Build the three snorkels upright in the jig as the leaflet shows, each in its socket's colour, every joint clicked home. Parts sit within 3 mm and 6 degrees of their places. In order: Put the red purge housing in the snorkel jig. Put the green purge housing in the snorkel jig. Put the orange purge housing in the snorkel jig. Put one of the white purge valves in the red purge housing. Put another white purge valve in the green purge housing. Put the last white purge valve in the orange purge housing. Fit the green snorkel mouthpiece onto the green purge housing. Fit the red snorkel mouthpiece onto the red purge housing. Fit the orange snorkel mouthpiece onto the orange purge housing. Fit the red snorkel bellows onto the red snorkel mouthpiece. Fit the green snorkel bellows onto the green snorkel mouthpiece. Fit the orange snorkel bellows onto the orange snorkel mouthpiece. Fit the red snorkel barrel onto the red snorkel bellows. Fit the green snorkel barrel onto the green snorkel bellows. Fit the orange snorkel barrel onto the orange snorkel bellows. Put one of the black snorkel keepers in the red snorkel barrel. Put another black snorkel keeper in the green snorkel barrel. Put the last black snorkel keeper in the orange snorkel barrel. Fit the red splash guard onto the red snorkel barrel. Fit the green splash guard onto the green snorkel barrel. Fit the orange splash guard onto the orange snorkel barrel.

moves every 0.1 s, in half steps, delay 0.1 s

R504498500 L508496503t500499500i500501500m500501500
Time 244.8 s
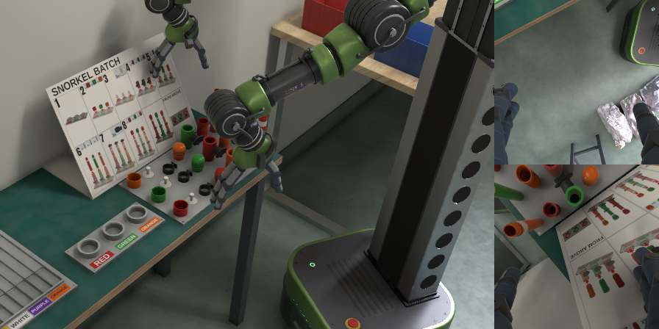C538 R483754674500600500409500459126t500425646i512574647m488574647e547669683 L529749541500600500591500541126t500575645i512426647m488426647e583651564

R503500490498488506500 L503500490496490506500t500491500i500509500m500509500e512518499
R498502472493470515500 L496508472489474513500t500488500i500512500m500512500
R503504456488450523500 L496516454481456519500t500489500i500511500m500511500
R510506449486438527500 L499520440478444524500t500489500i500511500m500511500
R528506448488430525500 L507522438476436526500t500489500i500511500m500511500
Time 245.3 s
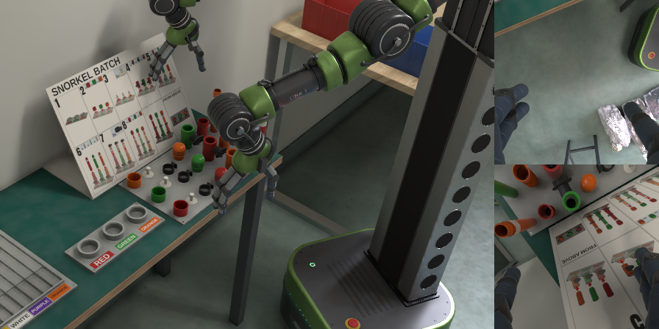C538 R482754670493600496417492446126t500425646i512574647m488574647e551672683 L528751537495600494585508553107t500563646i512439647m488439647e587655564

R544506453490428523500 L515522439478432526500t500489500i500511500m500511500
R563508461494426520500 L526522446480430525500t500489500i500511500m500511500
R581510470499424518500 L536520451484428523500t500489500i500511500m500511500
R600510484503424512500 L547520460488426521500t500489500i500511500m500511500
R617510495505424510500 L559518468492426519500t500489500i500511500m500511500
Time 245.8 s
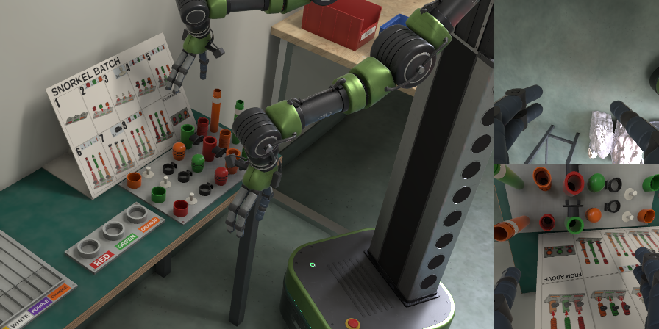C538 R491756661484598485453479414126t500425646i512574647m488574647e571685683 L531756525486596476551528581074t500546646i512455647m488455647e601670565

R632506510510424505500 L572518479494426520500t500489500i500512500m500512500
R641504523512426503500 L583516490499424518500t500496500i500503500m500503500
R646500535516430499500 L592516503501424516500t500486497i500511498m500511498
R647496545518436497500 L599512514505424514500t500496500i500504500m500504500
R642492555519442493500 L606512528509426513500t500487497i500510498m500510498
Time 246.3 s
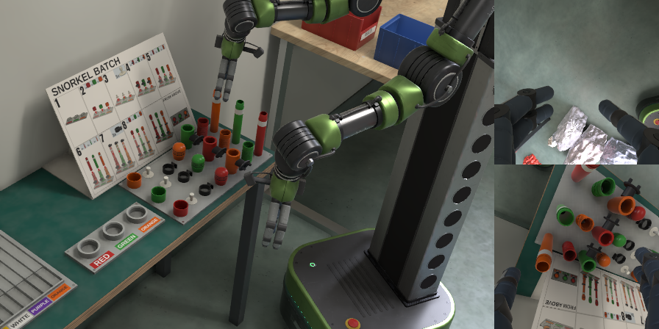C538 R516757663489598485500485401126t500425646i512574647m488574647e598694691 L545759522490594468503533594046t500531645i512468646m488468646e619683570

R638488561521446492500 L611508539513426513500t500474490i500522494m500522494
R626484562519452491500 L618504553515426511500t500502501i500500501m500500501
R612482559519458491500 L621500566519426512500i500494502m500494502
R592482553515466493500 L622494578521428510500t500516505
R573484544513474493500 L622488588525432508500
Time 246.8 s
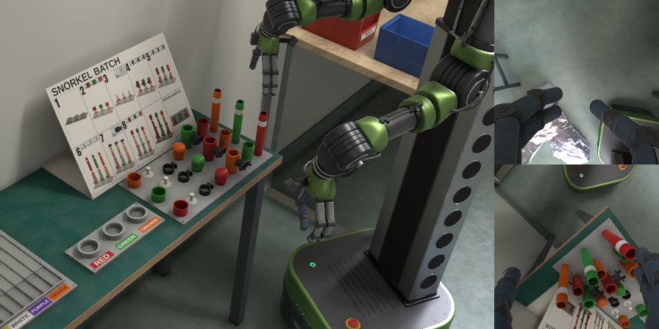C538 R539755673497600494530495405126t500425646i512574647m488574647e621694703 L564761528496596472459524588031t500524644i512476646m488476646e640693583

R552488532508482495500 L615482593526434506500
L611478599528440506500
L599474596528446504500
L585472589526452504500
L568472575522462504500
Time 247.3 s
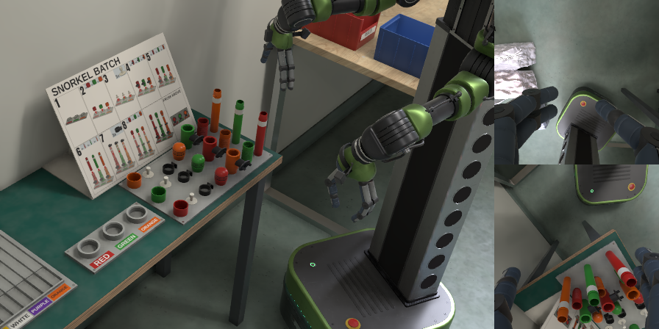C538 R549753679500600500541500409126t500425646i512574647m488574647e630692708 L586758546500599488425508566042t500530645i512471647m488471647e661695601

L553476562518470501500
L539482543512480501500
L522490526508488501500
L511494513
hold
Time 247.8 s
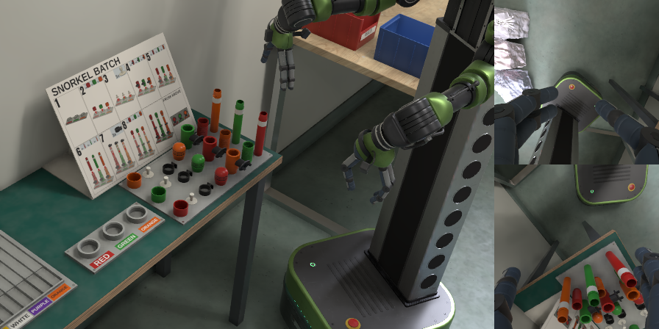C538 R549753679500600500541500409126t500425646i512574647m488574647e630692708 L596754558500600500413500550042t500530645i512471647m488471647e671693611

hold
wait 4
R504500502 L502500500
hold
hold
hold
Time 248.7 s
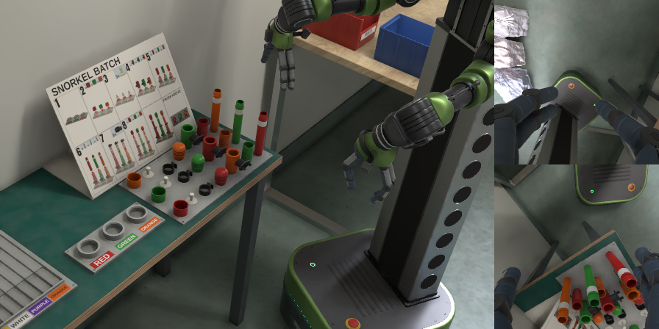C538 R549753680500600500541500409126t500425646i512574647m488574647e630692708 L597753558500600500413500550042t500530645i512471647m488471647e671692612

hold
B501503495
B504507486
B507513475
R500498496 B510518466
B512523458
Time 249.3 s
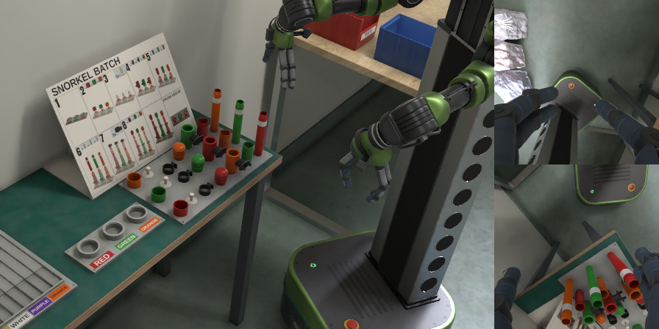C538 R550753681500600499538499407126t500425646i512574647m488574647e632692706 L593753558500600500415500553042t500530645i512471647m488471647e669692608

B515527450
B517531442
B520534434
B522537428
B524539424
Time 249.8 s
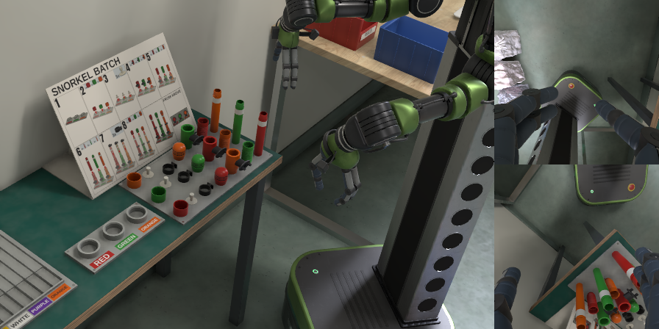C538 R555753683500600500520500402126t500425646i512574647m488574647e639692693 L574753554500600500426500568042t500530645i512471647m488471647e658692589

B525542420
B526543417
B526544415
B526544414
B526544415
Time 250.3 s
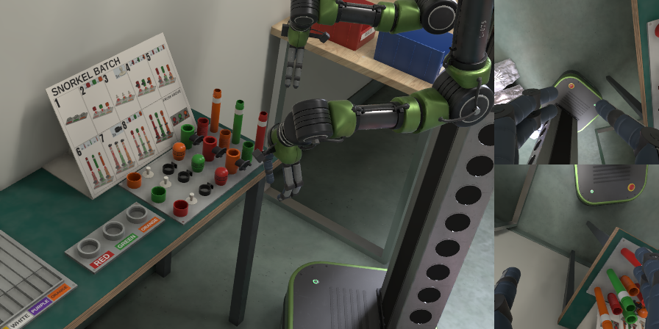C538 R562753685500600500491500400126t500425646i512574647m488574647e646692670 L543753556500600500449500586042t500530645i512471647m488471647e635692566

B526543417
B525541420
B524539423
L502498502 B522537428
B520534434
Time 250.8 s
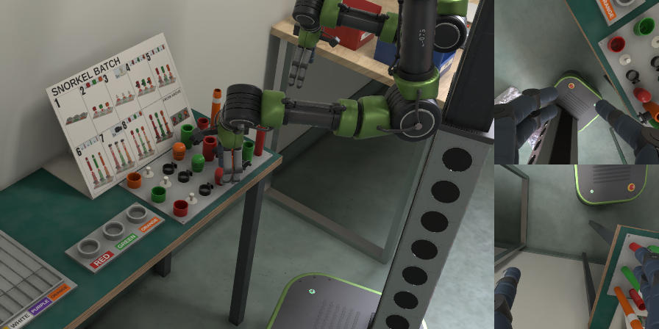C538 R570753685500600500462500407126t500425646i512574647m488574647e646692646 L514754566500600500476500597042t500530645i512471647m488471647e605692550

B517530441
B515527449
B512523458
B509518467
B507512476
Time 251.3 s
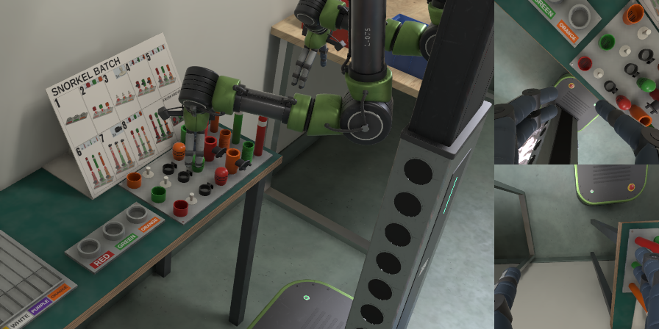C538 R575753683500600500444500417126t500425646i512574647m488574647e642692630 L497753579500600500496500600042t500530645i512471647m488471647e582692544

B504507485
hold
hold
hold
hold
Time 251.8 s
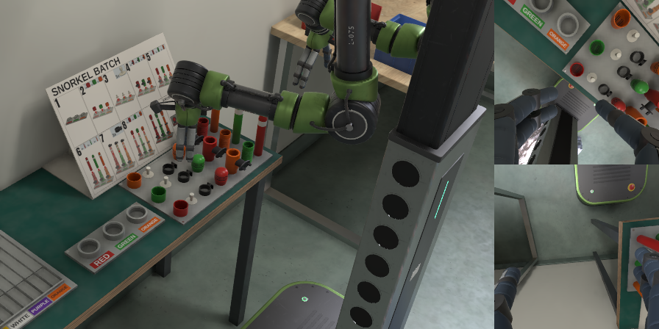C538 R576753683500600500440500420126t500425646i512574647m488574647e641692626 L493754583500600500501500600042t500530645i512471647m488471647e577692543

hold
hold
hold
L500508500
L502536500
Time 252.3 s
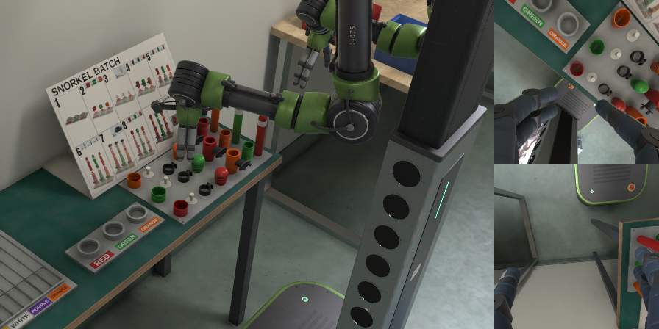C538 R576753683500600500440500420126t500425646i512574647m488574647e641692626 L494753583500600500501500600042t500530645i512471647m488471647e577692543

L500572500
L500602500
L498620500
L498622500
L500618500
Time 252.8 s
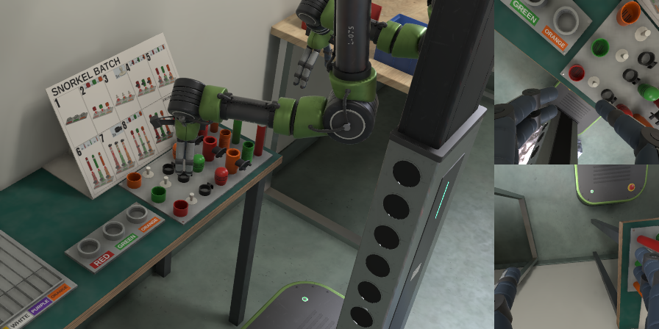C538 R577753683500600500440500420126t500425646i512574647m488574647e641692626 L493766583500600500501500600042t500530645i512471647m488471647e574693544

L500606500
L502592500500498500500
L502572500
L502554500
L500534500
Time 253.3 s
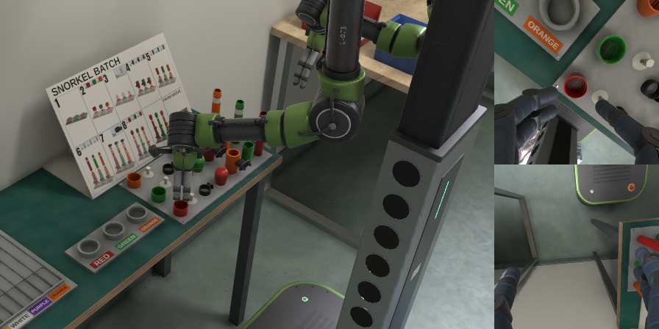C538 R576753683500600500440500420126t500425646i512574647m488574647e641692626 L493786583501600500501500600042t500530645i512471647m488471647e568694546

L500518500
hold
hold
hold
hold
